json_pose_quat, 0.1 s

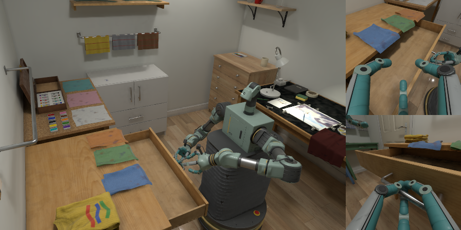R 475 -77 727, 77 63 -9, 51 -70 -51, 0, tips 0 -4 146, 5 5 146, -6 6 146. L 541 142 909, 49 -68 -55, -55 -72 42, 59, tips 0 38 146, 33 -19 146, -32 -19 146. Base. Camera 1115 1023 1822, -40 -76 -50, -89 44 4
{"right": {"position": [0.475, -0.077, 0.727], "rotation": [0.384, -0.736, -0.054, -0.554], "gripper": 0.000, "thumb": [0.000, -0.004, 0.146], "index": [0.005, 0.005, 0.146], "middle": [-0.006, 0.006, 0.146]}, "left": {"position": [0.541, 0.142, 0.909], "rotation": [0.320, 0.859, -0.187, 0.353], "gripper": 0.059, "thumb": [0.000, 0.038, 0.146], "index": [0.033, -0.019, 0.146], "middle": [-0.032, -0.019, 0.146]}, "base": [0.000, 0.000, 0.000]}

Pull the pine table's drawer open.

{"right": {"position": [0.462, -0.078, 0.726], "rotation": [0.385, -0.738, -0.055, -0.552], "gripper": 0.035, "thumb": [0.000, 0.021, 0.129], "index": [-0.025, -0.015, 0.119], "middle": [0.023, -0.013, 0.120]}}
